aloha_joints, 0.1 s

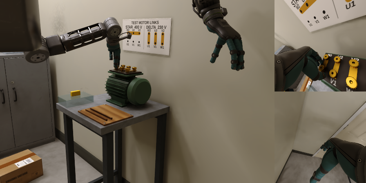R joints 106 -6 -127 50 -76 100 -40, 629 -67 277, 3 3 -100, -7 -100 -3, 96, tips 15 -12 123, 21 106 124, 4 106 125, -13 107 122. L joints 11 51 -1 104 17 -98 69, 502 539 187, 0 1 -100, -43 -91 0, 31, tips 15 -24 125, 23 -70 126, 6 -70 125, -10 -40 66. Torso joints 358. Base. Camera 31 -580 370, 46 85 -26, 88 -47 2
[0.190, 0.884, -0.022, 1.822, 0.298, -1.707, 1.196, 0.33, 0.015, -0.024, 0.125, 0.023, -0.070, 0.126, 0.006, -0.070, 0.125, -0.010, -0.040, 0.066, 1.850, -0.102, -2.213, 0.865, -1.322, 1.743, -0.691, 1.00, 0.015, -0.012, 0.123, 0.021, 0.106, 0.124, 0.004, 0.106, 0.125, -0.013, 0.107, 0.122, 0.358, 0.000, 0.000, 0.000]

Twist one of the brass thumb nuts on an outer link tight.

[0.190, 0.884, -0.022, 1.822, 0.298, -1.707, 1.196, 0.25, 0.015, -0.031, 0.125, 0.023, -0.064, 0.126, 0.006, -0.065, 0.125, -0.010, -0.040, 0.066, 1.850, -0.102, -2.213, 0.865, -1.322, 1.743, -0.691, 1.00, 0.015, -0.012, 0.123, 0.021, 0.106, 0.124, 0.004, 0.106, 0.125, -0.013, 0.107, 0.122, 0.358, 0.000, 0.000, 0.000]
